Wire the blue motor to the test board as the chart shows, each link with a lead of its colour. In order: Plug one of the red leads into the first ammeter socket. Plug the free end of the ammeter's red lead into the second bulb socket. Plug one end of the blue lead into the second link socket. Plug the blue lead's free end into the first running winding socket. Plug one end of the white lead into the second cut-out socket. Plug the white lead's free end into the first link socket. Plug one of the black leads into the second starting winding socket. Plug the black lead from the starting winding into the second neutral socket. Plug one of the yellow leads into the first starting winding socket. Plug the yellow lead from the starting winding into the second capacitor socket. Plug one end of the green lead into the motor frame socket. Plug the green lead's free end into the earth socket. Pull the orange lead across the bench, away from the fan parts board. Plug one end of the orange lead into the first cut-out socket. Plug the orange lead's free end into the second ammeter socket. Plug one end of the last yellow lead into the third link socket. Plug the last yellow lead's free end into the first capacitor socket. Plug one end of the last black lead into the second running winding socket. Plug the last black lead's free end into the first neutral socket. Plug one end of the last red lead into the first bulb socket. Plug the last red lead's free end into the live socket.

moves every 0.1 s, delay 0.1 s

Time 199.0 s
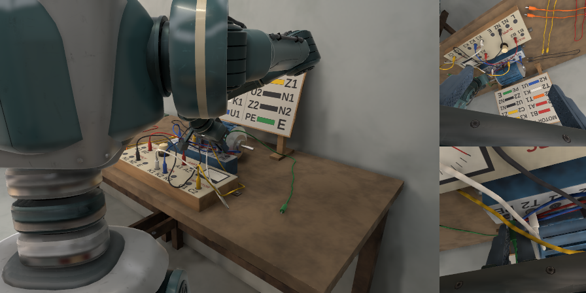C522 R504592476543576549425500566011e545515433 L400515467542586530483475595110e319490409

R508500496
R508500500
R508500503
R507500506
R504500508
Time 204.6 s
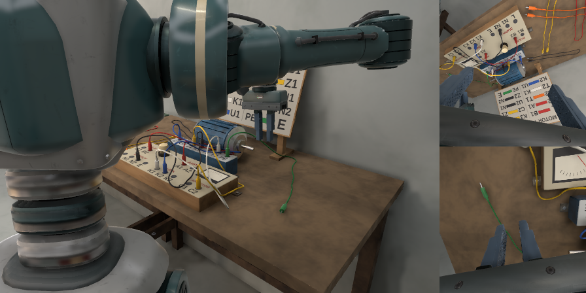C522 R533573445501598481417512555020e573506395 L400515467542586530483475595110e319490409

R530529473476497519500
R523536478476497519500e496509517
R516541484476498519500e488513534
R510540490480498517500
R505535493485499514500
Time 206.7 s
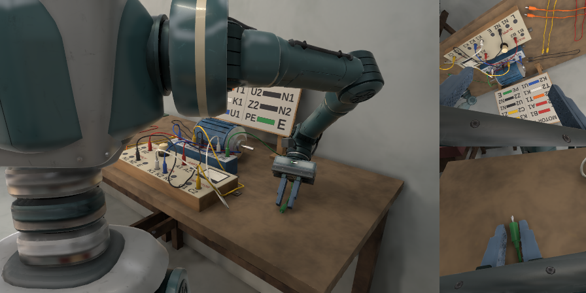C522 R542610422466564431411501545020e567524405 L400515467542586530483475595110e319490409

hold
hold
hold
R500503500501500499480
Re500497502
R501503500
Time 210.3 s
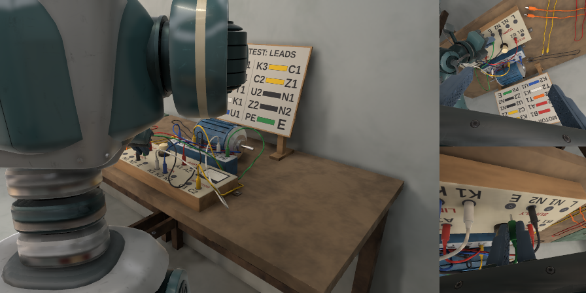C522 R442593471513575565402501520011e500516447 L400515467542586530483475595110e319490409

hold
hold
R500503501
R500505501
R500505500
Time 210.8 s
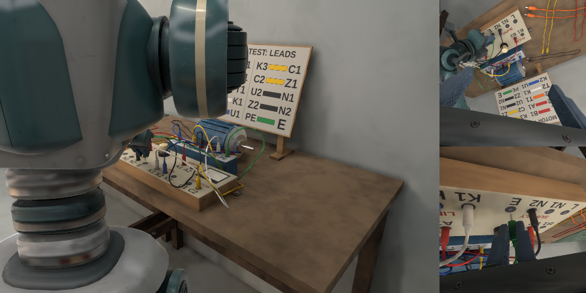C522 R442594472513575564402501520011e500518447 L400515467542586530483475595110e319490409

R500505500
R500505500
R500506500
R500508500
R500509500
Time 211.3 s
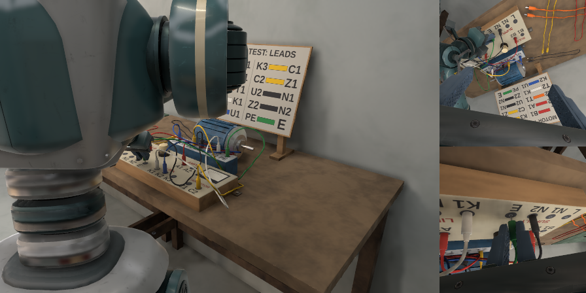C522 R442597471513575565402500520011e499520447 L400515467542586530483475595110e319490409

R501511500499499500500
R501513500
R501515500
R501515500
R501514500
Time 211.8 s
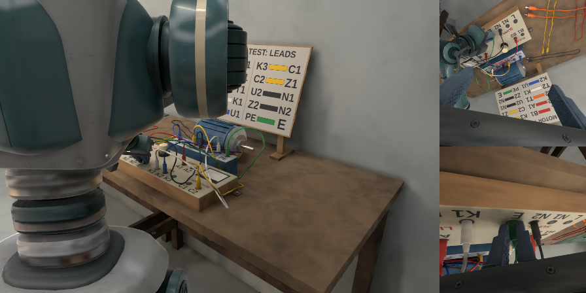C522 R442599472513574566402500519011e499521447 L400515467542586530483474595110e319490409

R501513500
R501509500
R501505500e500498500
R501502500
R501501500
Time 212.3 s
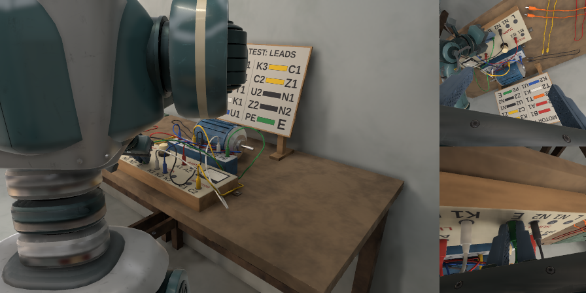C522 R442599472513574566402501519011e499521447 L400515467542586530483474595110e319490409

hold
hold
R500501500499501500510
R500501500499501500509
R500500500
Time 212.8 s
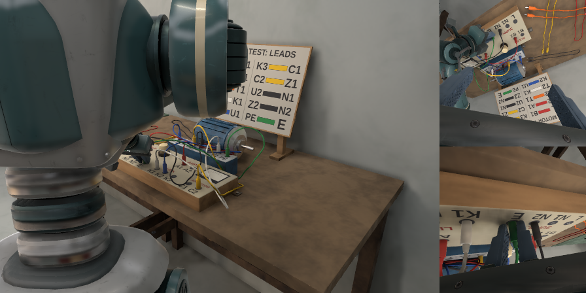C522 R442600472513575564402501519018e499521447 L400515467542586530483475595110e319490409

hold
R500496497
R498489491
R496475484
R495458479e499477502
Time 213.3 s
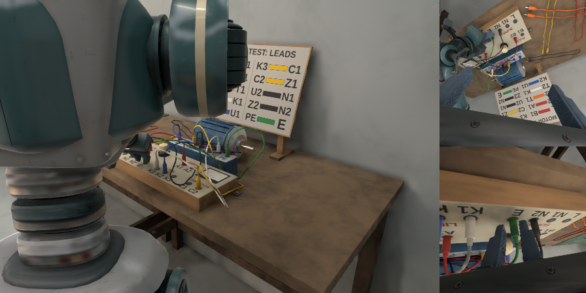C522 R441596469513576564402501519020e499520447 L400515467542586530483475595110e319490409

R502446482499497499500e508465501 Le500502500
R512440491497492497500e524456498
R524439498495485494500e543452492
R532440500494479492500e556451483
R536441500493475491500e564455473
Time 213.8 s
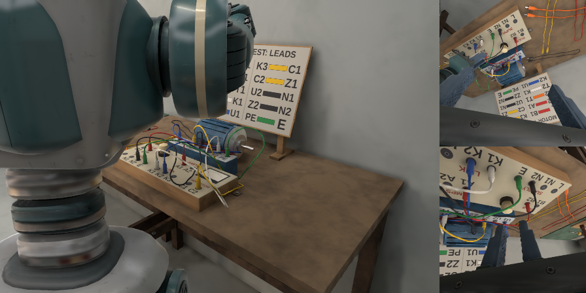C522 R448566463507578562400507503020e510500446 L400515467542586530483475595110e319490409

R537441501493473490500e566461464
R538442501494472491500
R538443501496472491500
R539443501497471492500
R539444502497472492500
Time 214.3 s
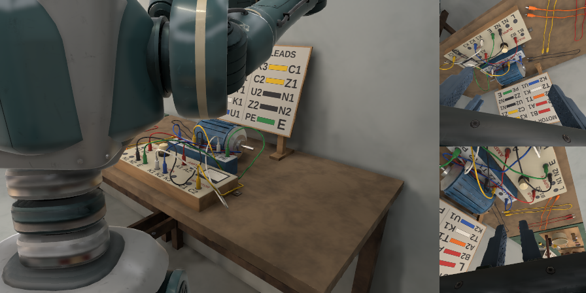C522 R468534464491584553414521453020e544483427 L400515467542586530483475595110e319490409

R539445502498471493500
R538446502499471493500
R535452502500471493500e517502476
R528460501501471494500e510501484
R521470501501473496500e506502491
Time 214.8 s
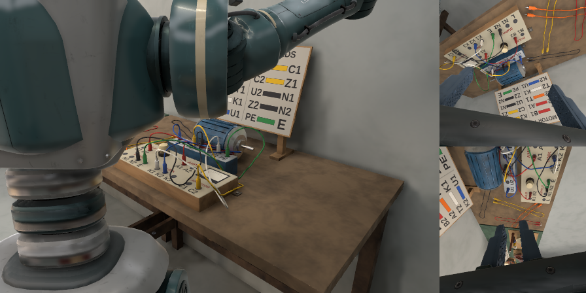C522 R488506465475587541454527416020e562484407 L400515467542586530483475595110e319490409

R513482502501479497500
R507491502502487498500
hold
hold
hold
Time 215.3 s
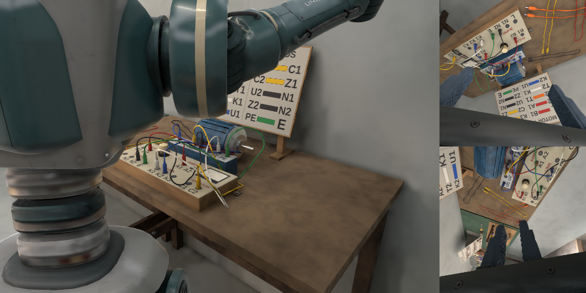C522 R493499465467588535479530407020e564485405 L400515467542586530483475595110e319490409

R500500500
hold
B500501499
B500503496
B500506492
B500508488
B500511485
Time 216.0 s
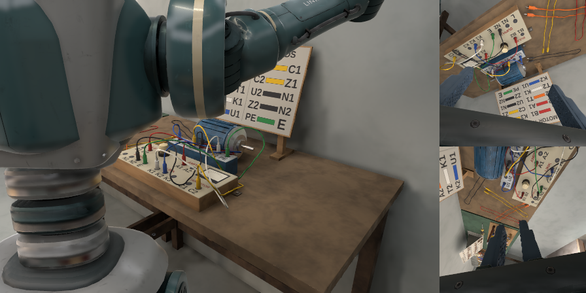C522 R493499464468588536477530407020e563485402 L400515468542586530485475596110e318490411

B499513483
B499515480
B500517476
B500519473
B500522470
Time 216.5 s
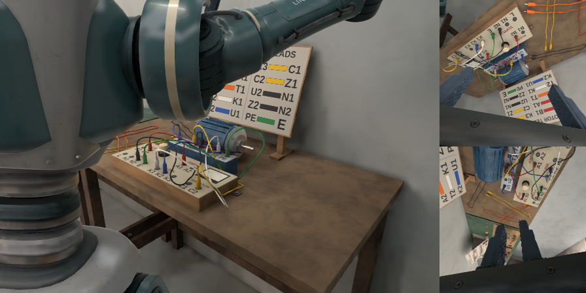C522 R493499461470588538471530409020e559485395 L401515470544586527491474596110e315490419

B500524467
B500525465
B499527463
B499529460
B500531457
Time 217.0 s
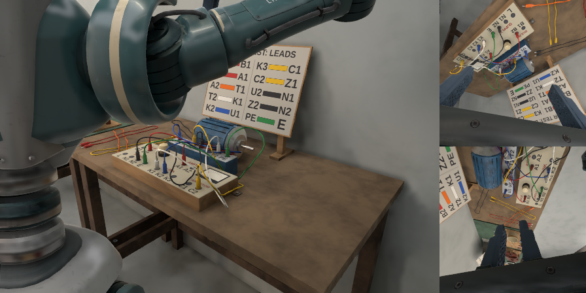C522 R492499454475588542459530414020e549485381 L402515475547586521503475597110e310490435

B500532456
B500533454
B500535452
B500536450
B500537449
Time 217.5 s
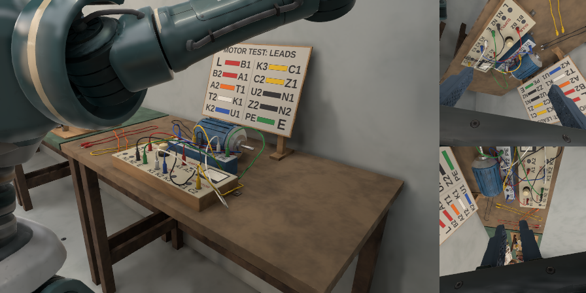C522 R490499446483587545445530422020e533485363 L405515482550586512520475595110e307490458

B500538448
B500539447
B500539446
B501540445
B501540445
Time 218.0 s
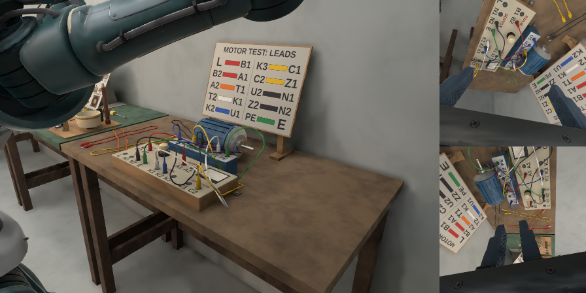C522 R485499435493587548429530436020e507485344 L409515489552586501540475588110e310490490

B500540444
B500540444
B500540445
B500540446
B500540445
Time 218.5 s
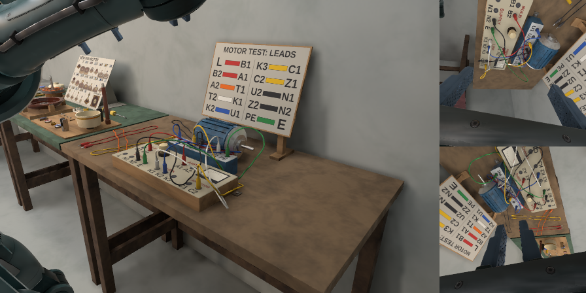C522 R479499427503587548419530450020e486485334 L415515495551586491556475579110e316490512

B501539446
B501538447
B500537448
B500537449
B500536451
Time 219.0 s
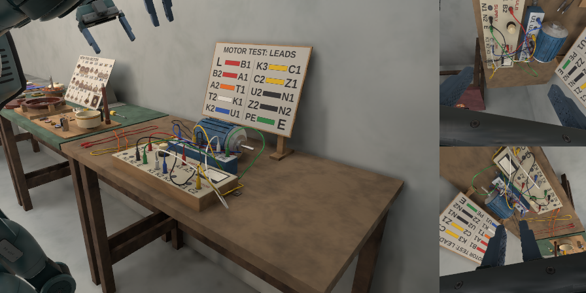C522 R471499421512588547410530468020e459485328 L422515499548586481571475566110e329490536

B500535453
B500533454
B500531456
B500530458
B500528461
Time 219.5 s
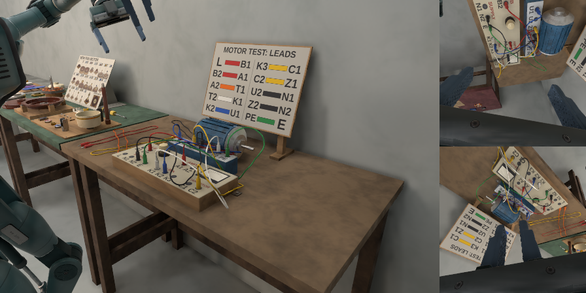C522 R463499416520588544406530484020e434485327 L429515502544586473581475552110e344490555

B499527463
B499525466
B500523469
B500521471
B500519474
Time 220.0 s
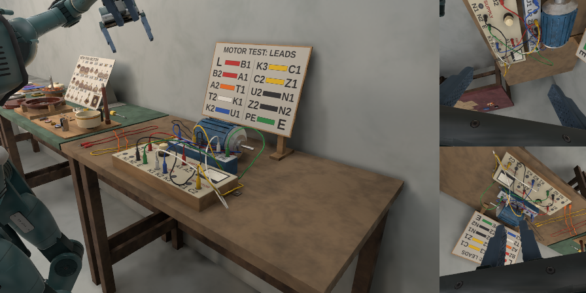C522 R455499413527588540405530498020e413485330 L434515504540586467588475540110e359490569

B499516477
B499514480
B500512483
B500510487
B500507490
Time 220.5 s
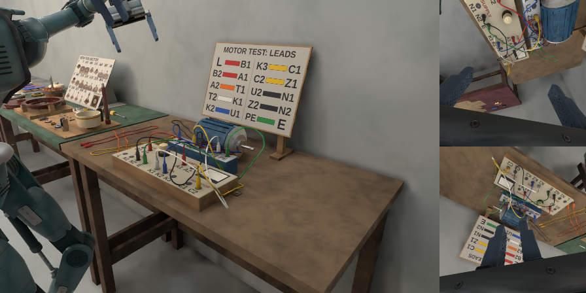C522 R452499412530588538405530505020e405485332 L437515504537586464591475533110e366490574

B500505493
hold
hold
hold
hold
hold
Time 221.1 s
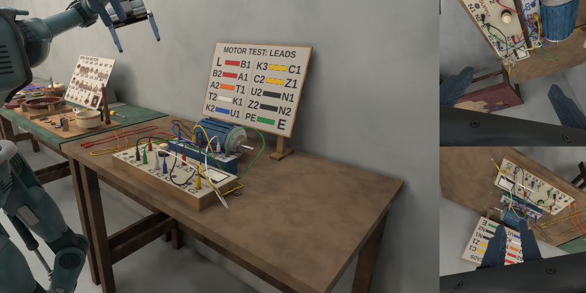C522 R451499412530588538405530507020e402485332 L438515504536586463592475531110e368490575

hold
L495505506501499501460
L489512514502498503460
L481521526503497505460
L474529536504497507460
L469535542505497507460
